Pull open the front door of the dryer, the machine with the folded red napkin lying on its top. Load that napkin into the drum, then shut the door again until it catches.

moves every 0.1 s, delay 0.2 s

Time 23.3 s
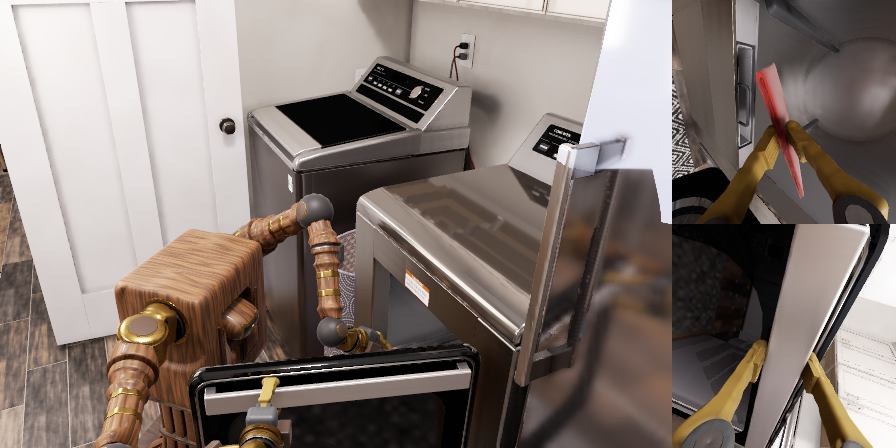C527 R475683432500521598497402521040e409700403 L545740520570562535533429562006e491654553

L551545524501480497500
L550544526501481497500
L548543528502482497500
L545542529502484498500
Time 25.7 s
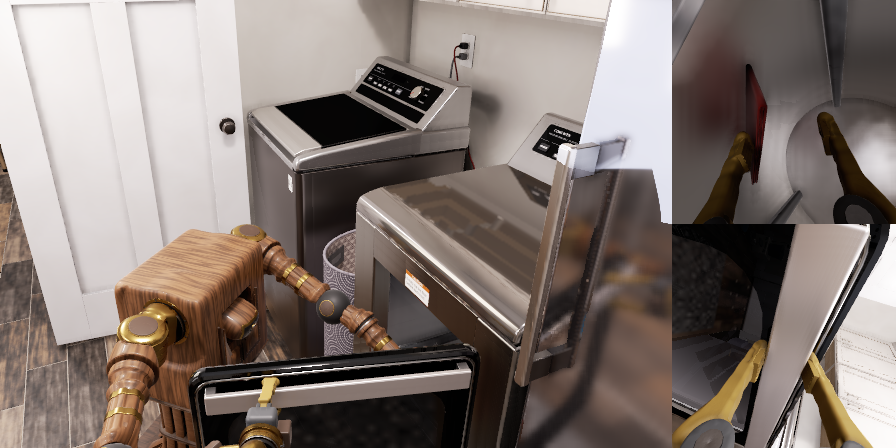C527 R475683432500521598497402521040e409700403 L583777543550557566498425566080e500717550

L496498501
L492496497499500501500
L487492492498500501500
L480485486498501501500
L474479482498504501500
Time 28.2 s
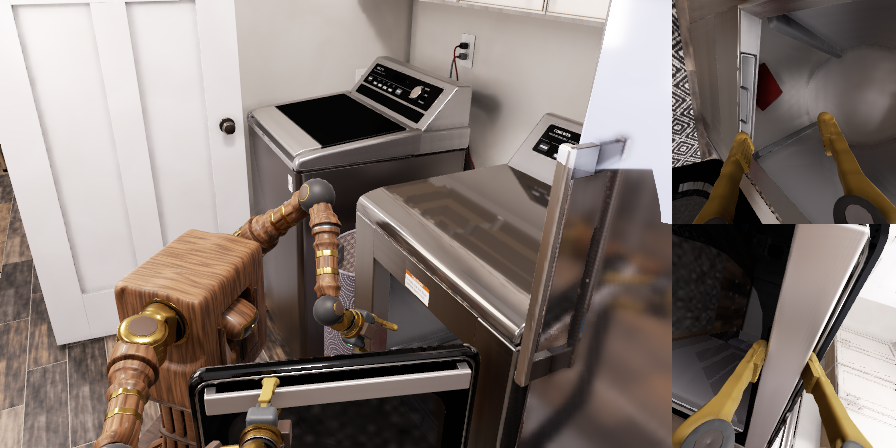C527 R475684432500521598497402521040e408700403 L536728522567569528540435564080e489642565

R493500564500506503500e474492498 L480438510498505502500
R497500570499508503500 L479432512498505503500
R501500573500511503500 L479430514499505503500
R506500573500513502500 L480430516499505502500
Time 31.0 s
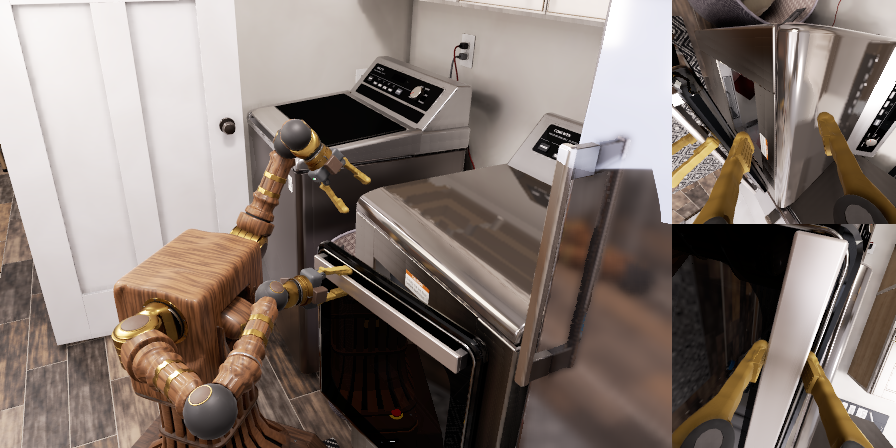C527 R514683532578521560517402511040e456689430 L516641558566575509557443559080e468626622

R528500513500510500500
R522500509500508500500
R519500507500507500500
R516500505
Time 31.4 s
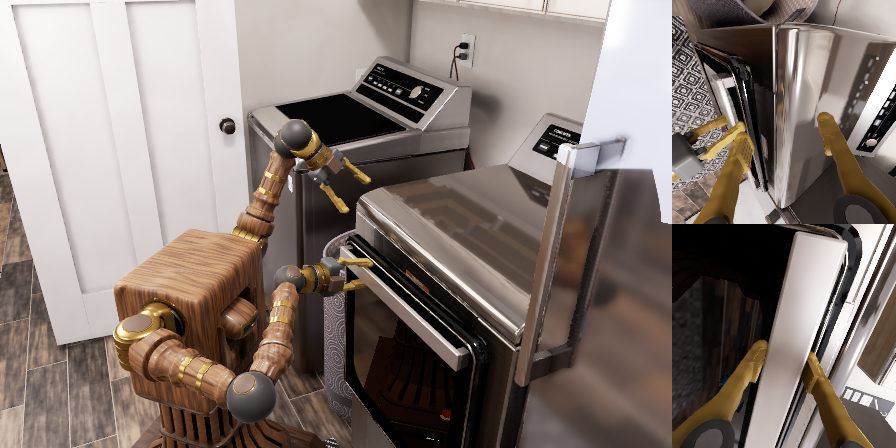C527 R524683539584521550519402509040e465691440 L516641558566575509557443559080e468626622

hold
R505500500500500499500
R500500497500499499500
R499500497
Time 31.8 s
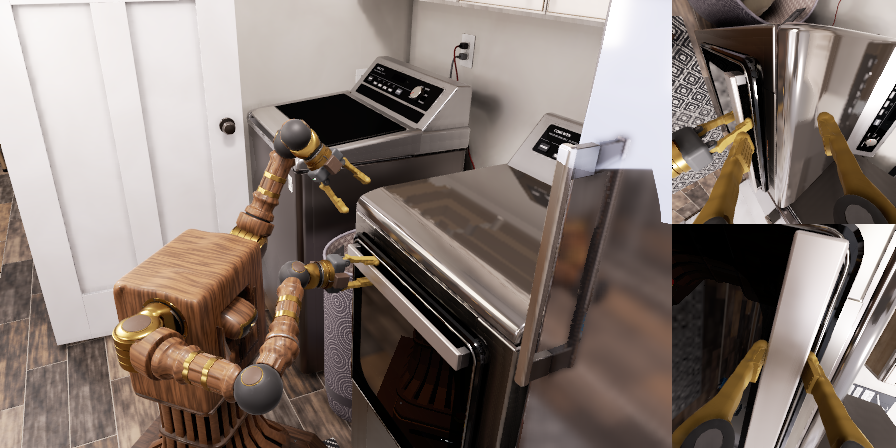C527 R527683540586521546519402509040e466691443 L516641558566575509557443559080e468626622

hold
hold
hold
hold
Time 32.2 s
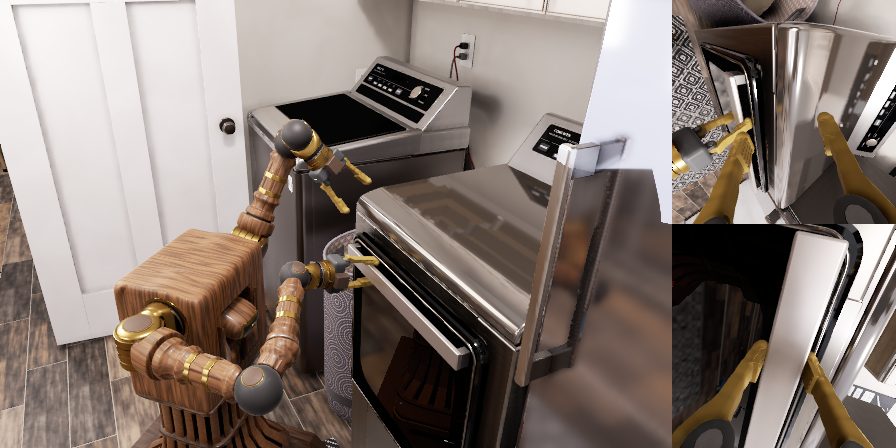C527 R527683540586521547519402509040e466691442 L516641558566575509557443559080e468626622

hold
hold
L498500498
hold
hold
R499500499500500500500
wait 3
R498500499500500500516
hold
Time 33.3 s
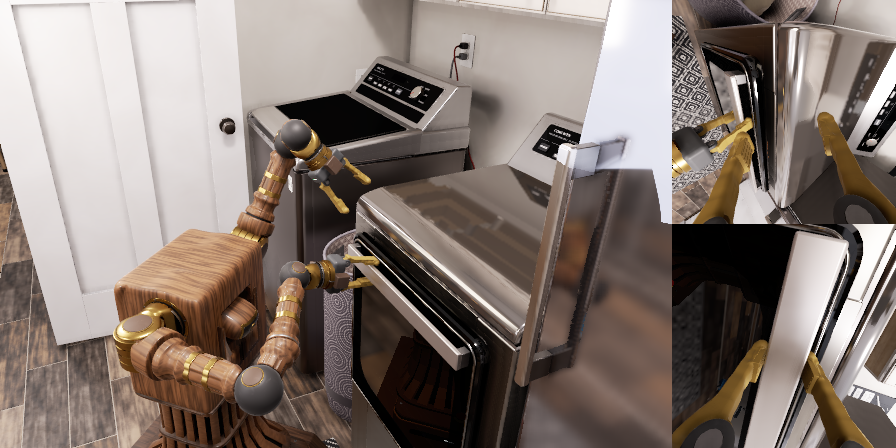C527 R527683540586521547519402509040e466691443 L516641558566575509557443559080e468626622

hold
hold
R498500498
R493499494
R487497490500500499500
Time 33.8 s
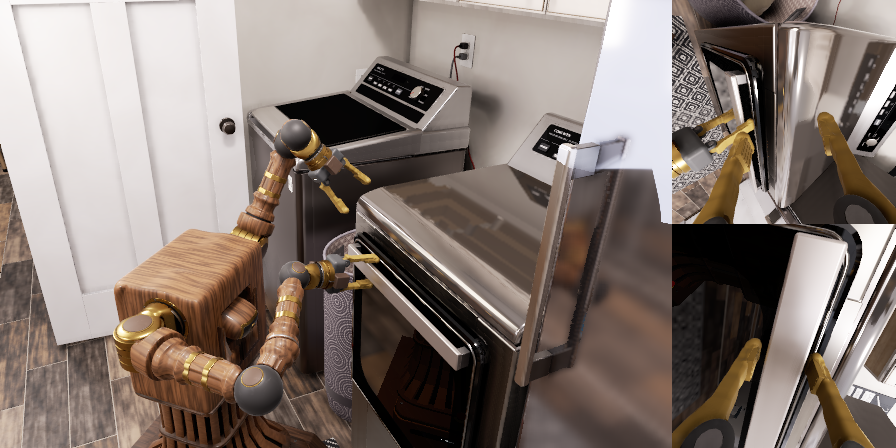C527 R527683540586521547519402509056e466691442 L516641558566575509557443559080e468626622

R479495486
R472493484
R466492481
R463492481
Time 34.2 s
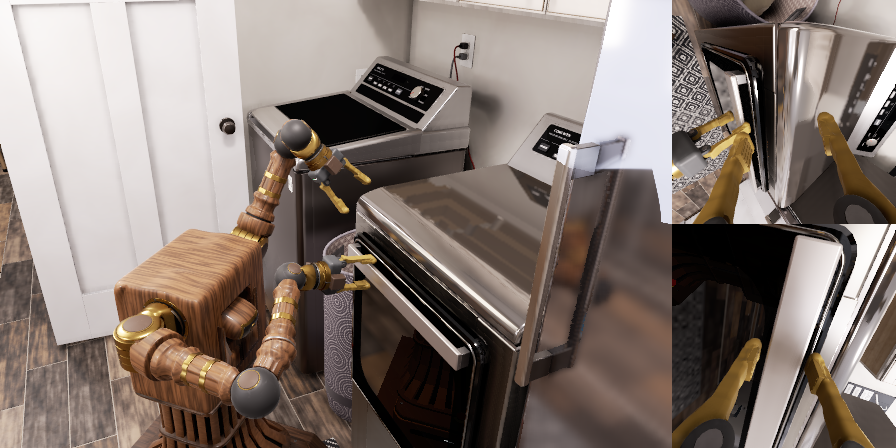C527 R523682537586521547519402509056e463690438 L516641558566575509557443559080e468626622

R465492482
R472494485
R482496490
hold
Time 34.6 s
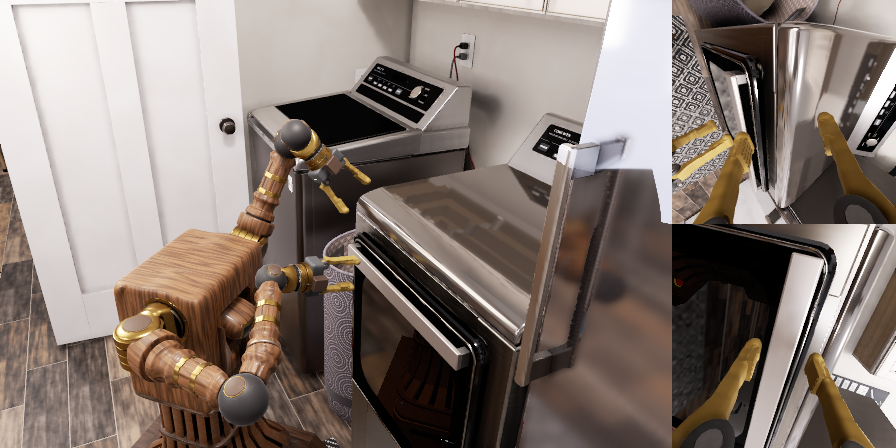C527 R512680531586520547518402509056e458688432 L516641558566575509557443559080e468626622

hold
hold
hold
hold
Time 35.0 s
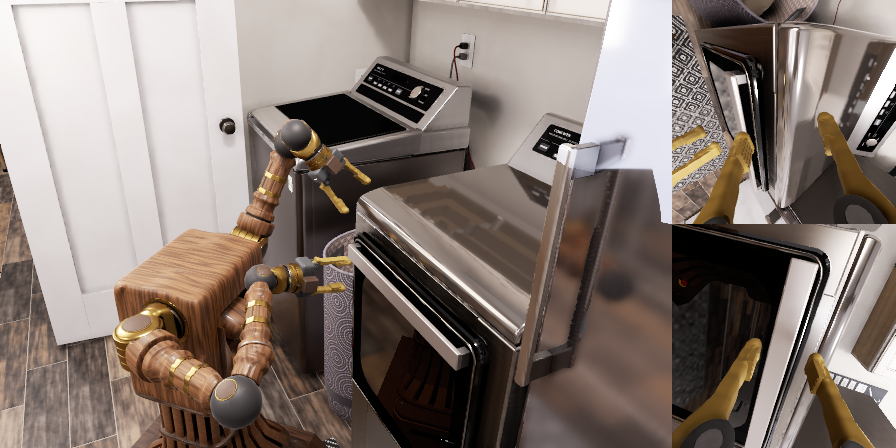C527 R509679530586521547519402509056e457687431 L516641558566575509557443559080e468626622

hold
hold
hold
hold
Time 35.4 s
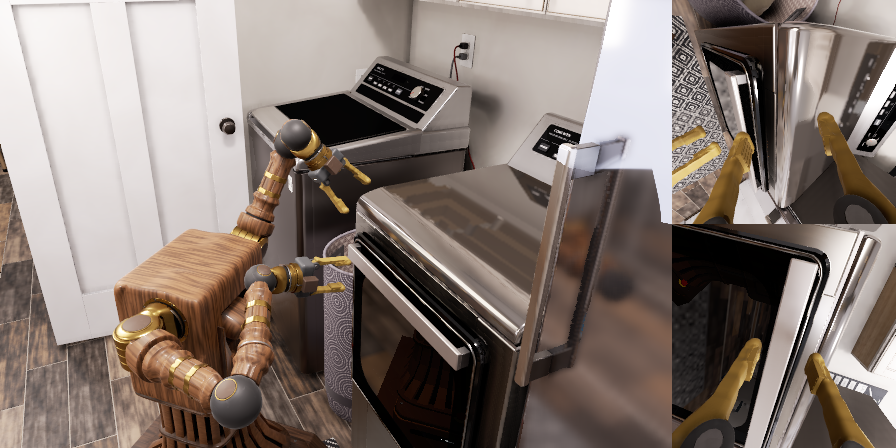C527 R509679530586521547519402509056e457687431 L516641558566575509557443559080e468626622

hold
hold
hold
hold
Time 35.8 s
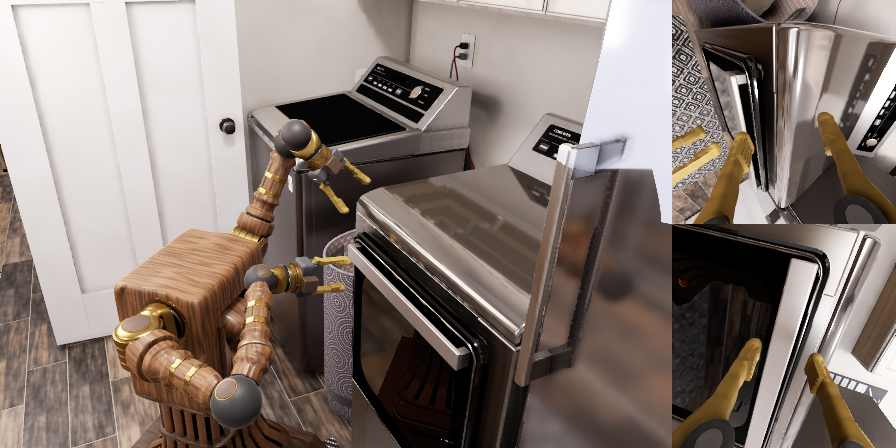C527 R509679530586521547519402509056e457687431 L516641558566575509557443559080e468626622

done
